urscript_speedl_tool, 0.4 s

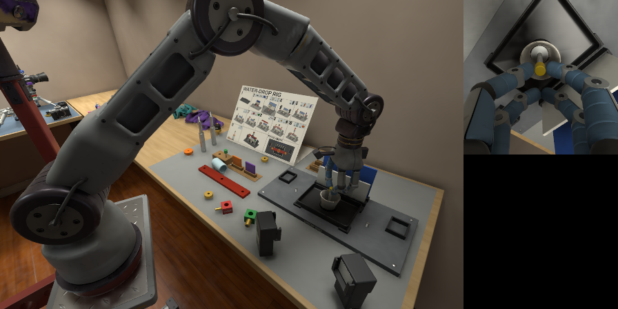R 296 433 494, 1 100 0, 1 0 100, 12, tips 18 -14 147, 18 14 147, -18 7 146, -18 -8 146. Base. Camera 1291, -3 52 86, 100 6 0

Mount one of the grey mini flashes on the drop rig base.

speedl(in_tool([0.000, 0.000, 0.000, 0.00, 0.00, 0.00]), a=5)
rq_move(200)
set_thumb([0.000, -0.018, 0.001])
set_index([0.000, 0.016, 0.001])
set_middle([0.000, 0.029, 0.003])
set_ring([0.000, -0.028, 0.003])
set_base([0.000, 0.000, 0.000])
